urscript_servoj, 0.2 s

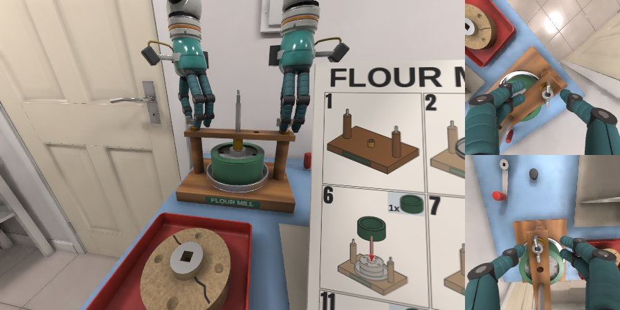R joints 121 62 -113 96 -65 69 70, 489 -217 998, 0 -2 -100, -92 39 0, 55, tips 0 -37 146, 12 36 147, -12 35 147. L joints 111 17 -91 43 -69 85 69, 569 -29 997, -1 -1 -100, 93 37 -1, 55, tips 0 37 146, 12 -36 147, -12 -36 146. Torso joints 477. Base. Head -14 24. Camera 198 -23 1065, 88 -23 -41, -25 -97 0
servoj([2.1053, 1.0859, -1.9778, 1.6820, -1.1307, 1.2024, 1.2220]) # right
rq_move(143) # right
set_thumb([0.000, -0.037, 0.146]) # right
set_index([0.012, 0.036, 0.147]) # right
set_middle([-0.012, 0.035, 0.147]) # right
servoj([1.9353, 0.3000, -1.5858, 0.7530, -1.2007, 1.4894, 1.1987]) # left
rq_move(143) # left
set_thumb([0.000, 0.037, 0.146]) # left
set_index([0.012, -0.036, 0.147]) # left
set_middle([-0.012, -0.036, 0.146]) # left
set_torso([0.477])
set_base([0.000, 0.000, 0.0000])
set_head([-0.2505, 0.4198])

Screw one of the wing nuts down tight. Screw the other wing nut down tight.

servoj([2.1099, 1.0895, -1.9789, 1.6959, -1.1308, 1.1996, 1.2316]) # right
set_middle([-0.012, 0.036, 0.147]) # right
servoj([1.9385, 0.3095, -1.5850, 0.7796, -1.2001, 1.4852, 1.2158]) # left
rq_move(142) # left
set_base([0.000, 0.000, -0.0002])
